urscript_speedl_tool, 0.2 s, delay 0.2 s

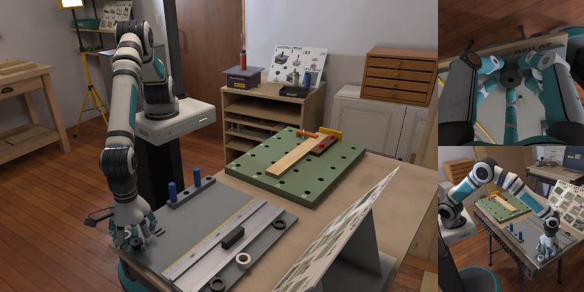R -257 629 675, 0 100 0, 32 0 95, 45, tips 0 -31 146, 29 -9 147, 18 25 146, -18 25 147, -29 -9 147. Base. Camera 1523, -2 46 89, 100 5 0

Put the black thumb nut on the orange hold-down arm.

speedl(in_tool([0.000, 0.000, 0.000, 0.00, 0.00, 0.00]), a=5)
rq_move(200)
set_thumb([0.000, 0.010, 0.000])
set_index([-0.007, 0.003, 0.000])
set_middle([-0.005, -0.008, 0.000])
set_ring([0.005, -0.008, 0.000])
set_little([0.008, 0.003, 0.000])
set_base([0.000, 0.000, 0.00])
